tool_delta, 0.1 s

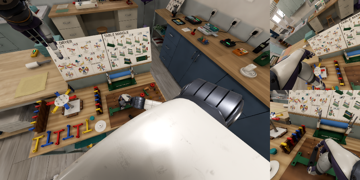R -116 668 298, -50 85 -16, -31 0 95, 47, tips 15 5 124, 15 91 125, 7 44 64, -10 41 57, -21 41 52. L -317 214 334, 0 100 0, 63 0 -78, 96, tips 15 12 123, 21 -106 124, 4 -106 125, -13 -107 122, -28 -104 102. Base. Head -39 57. Camera 782, 0 84 54, 100 0 0

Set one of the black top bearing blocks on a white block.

R515550474500500500485t501516500i501485500m500500499r499501499l500500500 L500501500 B500500500 E500500
